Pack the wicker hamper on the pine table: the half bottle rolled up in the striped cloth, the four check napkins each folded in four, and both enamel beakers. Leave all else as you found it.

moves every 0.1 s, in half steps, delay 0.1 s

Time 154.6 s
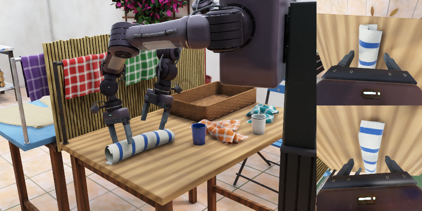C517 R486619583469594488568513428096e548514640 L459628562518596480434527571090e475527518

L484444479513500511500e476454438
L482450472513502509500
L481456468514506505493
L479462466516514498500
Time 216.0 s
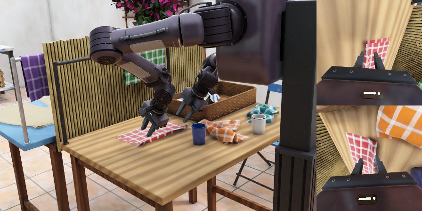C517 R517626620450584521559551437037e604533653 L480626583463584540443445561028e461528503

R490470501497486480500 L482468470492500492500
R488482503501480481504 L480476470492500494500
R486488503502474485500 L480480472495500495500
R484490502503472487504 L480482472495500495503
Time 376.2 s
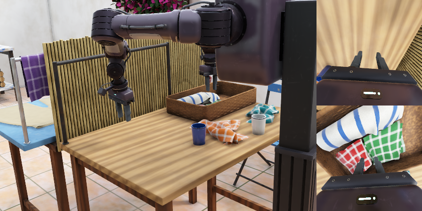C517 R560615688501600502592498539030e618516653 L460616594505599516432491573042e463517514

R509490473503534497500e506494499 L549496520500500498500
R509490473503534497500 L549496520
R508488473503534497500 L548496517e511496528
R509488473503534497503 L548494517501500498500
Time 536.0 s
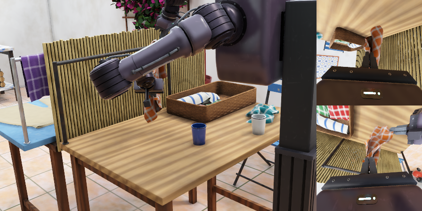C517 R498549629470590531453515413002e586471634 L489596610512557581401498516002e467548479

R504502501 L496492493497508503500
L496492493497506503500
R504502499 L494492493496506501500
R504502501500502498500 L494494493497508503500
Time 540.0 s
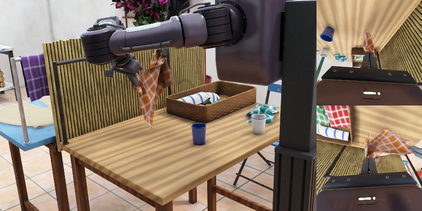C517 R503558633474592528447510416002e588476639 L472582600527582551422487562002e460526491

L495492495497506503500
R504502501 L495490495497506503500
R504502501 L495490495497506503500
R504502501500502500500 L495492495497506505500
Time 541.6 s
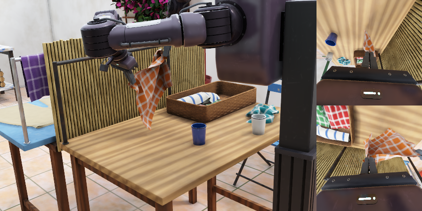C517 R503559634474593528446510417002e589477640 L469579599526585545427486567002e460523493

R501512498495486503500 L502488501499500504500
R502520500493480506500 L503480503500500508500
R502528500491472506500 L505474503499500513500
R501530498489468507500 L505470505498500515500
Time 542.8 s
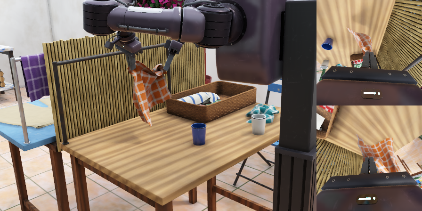C517 R502576633456589489501488401002e605494650 L470565602504590542433471568002e461507499

R498528492492470510500e502536510 L503470503499500513500e508462516
R493530489494472516500 L506472509499500513500e511464518
R488530485495474522500 L512472513501500510500e512466522
R483528484496476524500 L514470513502498508500e513466519
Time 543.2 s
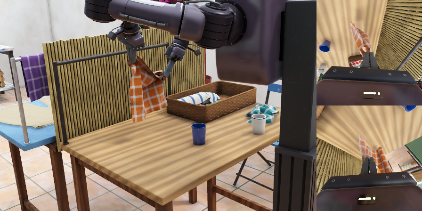C517 R501583632452584473525483405002e607501652 L470558604495591542436465569002e463499501

R483528482496478526500 L514470513502498508500e513470519
R482530480496478526500 L514472513502498510500e512478524
R483530482496478526500 L514472513502496510500e516470523
R484530479494478526500 L514472513502496508500e520464522
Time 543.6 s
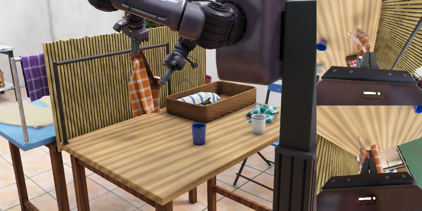C517 R497590629444573461545487412002e607508654 L473552607489590543438460567002e466492505

R484530479494478526500 L514472513500498508500e518470522
R485528481496478524500 L514472513500498508500e517476525
R485526481497480521505 L514472513502498508500e520474520
R488520485498484517500 L510480508501498506500e516480514
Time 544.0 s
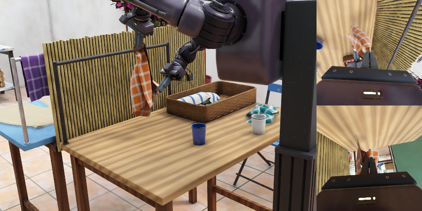C517 R494597625439560448561495421002e603515654 L476546611482589543439456566002e470484510

R493510489499490513510 L507486502501500504500
L502492500
R501500496
hold
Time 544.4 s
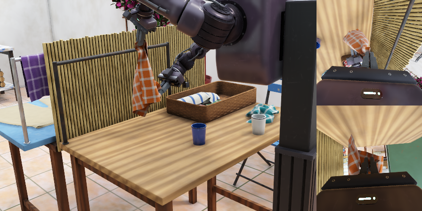C517 R492601623438553442568500427012e601519654 L477543613479588543440454565002e472481511

R501500498500500500508
hold
R500498498500500500507
hold
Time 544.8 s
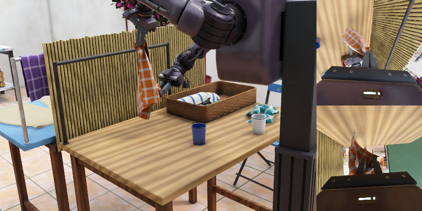C517 R492601623438553442568500427020e601520654 L477543613479588543440454565002e472481511

R502496500500500500505
R509492504
R517486510500500500503
R525482518
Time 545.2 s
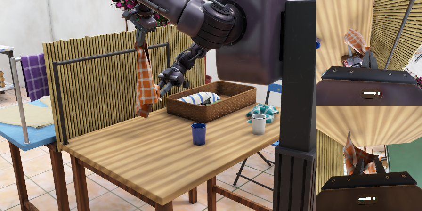C517 R492600624438553442568500427032e601519654 L477543613479588543440454565002e472481511

R529478524500500500503
R529476525
R529478524
R523482517
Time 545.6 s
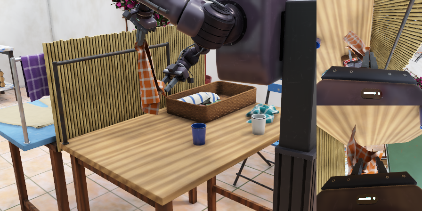C517 R498596629438553442568500427038e608517654 L477543613479588543440454565002e472481511

R515488509
R507494502
R502496500500500500503
R500498498500500500503
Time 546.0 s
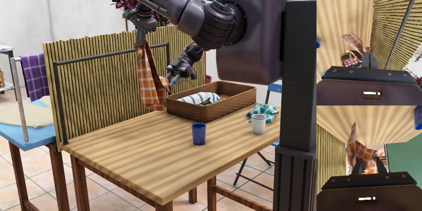C517 R502593632438553442568500427038e612516654 L477543613479588543440454565002e472481511

R500498498500500500503
R501498496500500500503
R501498496500500500503
hold
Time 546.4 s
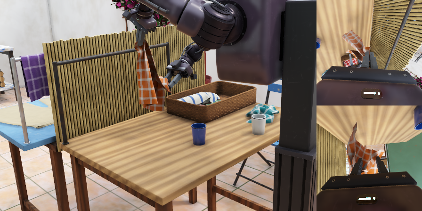C517 R502593632438553442568500427041e612516654 L477543613479588543440454565002e472481511

hold
hold
hold
hold
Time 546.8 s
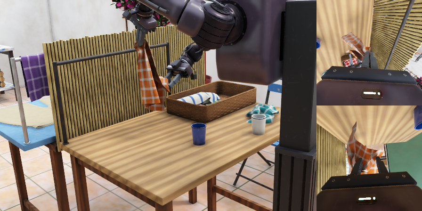C517 R502593632438553442568500427041e612516654 L477543613479588543440454565002e472481511

hold
hold
R499498496 L501498496
hold
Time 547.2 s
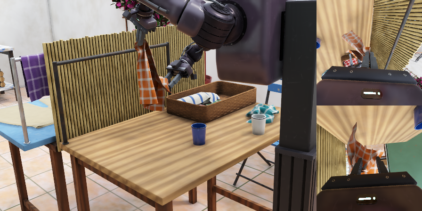C517 R502593632438553442568500427041e612516654 L477543613479588543440454565002e472481511

hold
hold
hold
hold
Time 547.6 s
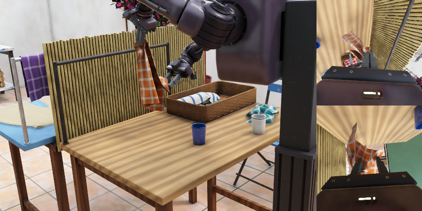C517 R501593632438553442568500427041e612516654 L477543613479588543440454565002e472481511

hold
hold
hold
hold
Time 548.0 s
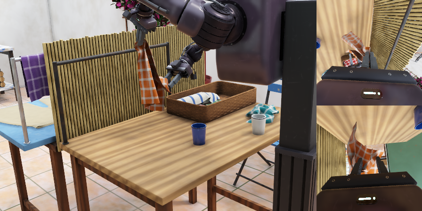C517 R501593632438553442568500427041e612516654 L477543613479588543440454565002e472481511

hold
hold
hold
R506500499
R511504503499500502500
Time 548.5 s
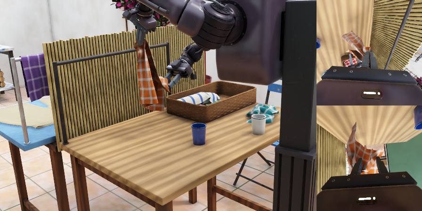C517 R502593632438553442568500427041e612516654 L477543613479588543440454565002e472481511

R517508508e510520499
R520512513497500503500 L501498496
R522514513497500505497
R522514513497500505500
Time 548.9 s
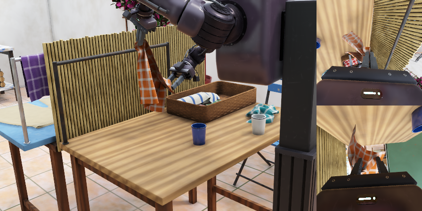C517 R505596635437550441568500427041e615519654 L477543613479588543440454565002e472481511

R519510510497500503500
R512506505499500502500
R506502500
hold
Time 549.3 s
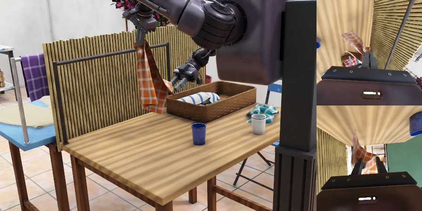C517 R509598637436548440568500427038e617520654 L477543613479588543440454565002e472481511

hold
hold
hold
R500498498500500500503
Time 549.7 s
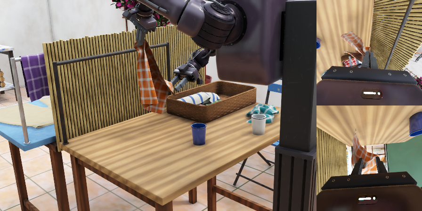C517 R509598637436548440568500427038e617520654 L477543613479588543440454565002e472481511

R500498498500500500503
R501498496500500500503
R501498496500500500503
hold
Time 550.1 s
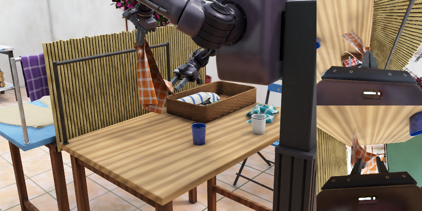C517 R509598637436547440568500427041e617520654 L477543613479588543440454565002e472481511

hold
hold
hold
hold
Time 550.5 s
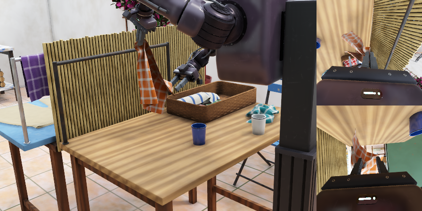C517 R509598637436547440568500427041e617520654 L477543613479588543440454565002e472481511

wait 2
R501498498 L496496493502500501500
R501500498502500500500 L491492490
R501500498505500497500 L488486485503500503500
R501500498505500495500 L483482482503500503500
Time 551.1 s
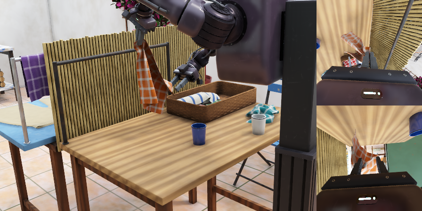C517 R509598637436548440568500427041e617520654 L476543612479587544440453565002e472481510

R501500496505500495500 L480482480503500503500
R503502495505500495500 L480482480503500503500
R503500497505500495500 L482482480505500503500
R504502499507500494500 L483480482505500503500
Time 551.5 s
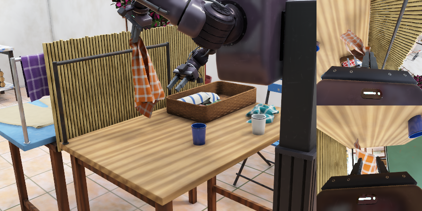C517 R509599637438552442568500427041e617519654 L472539608476586546441450564002e471481505

R501502498507500494500 L481480482503500505500
R501500498505500495500 L480482480503498505500
R501500498505500495500 L482482480505500503500
R503502495505500495500 L483482482505500503500
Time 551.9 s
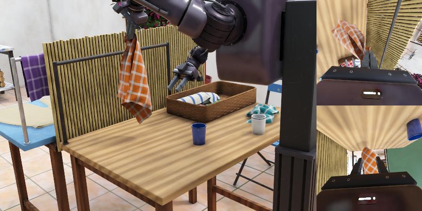C517 R510599637440557444568500427041e616517654 L468535605473583548443446562002e470481499

R501500496505500495500e494506501 L486486485
R501498498 L491490488
L496494493500500502500
hold
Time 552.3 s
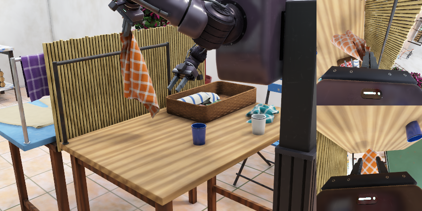C517 R510600637442561446568500427041e616518654 L465532602472582550443444561002e470481495

hold
hold
hold
hold
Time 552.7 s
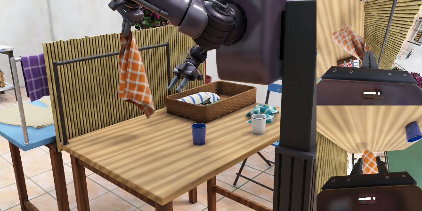C517 R510600637442561446568500427041e617518654 L464532602472582550444444561002e470481495

hold
hold
hold
hold
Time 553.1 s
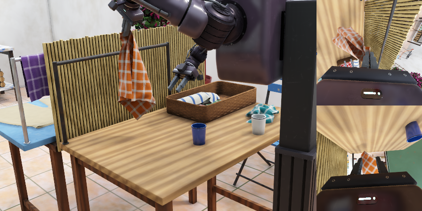C517 R510600637442561446568500427041e617518654 L464532602472582550444444561002e470481495

hold
hold
hold
hold
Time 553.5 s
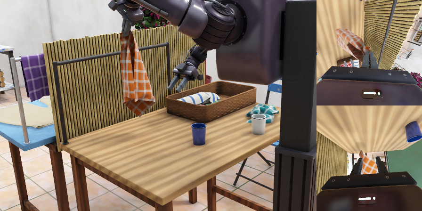C517 R510600637442561446568500427041e617518654 L464532602472582550444444561002e470481495

hold
hold
hold
hold
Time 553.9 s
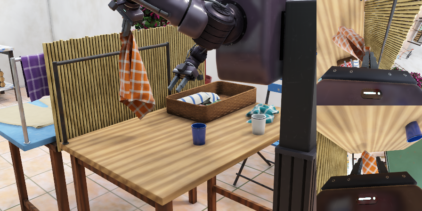C517 R510600637442561446568500427041e617518654 L464532602472582550444444561002e470481495

hold
hold
hold
hold
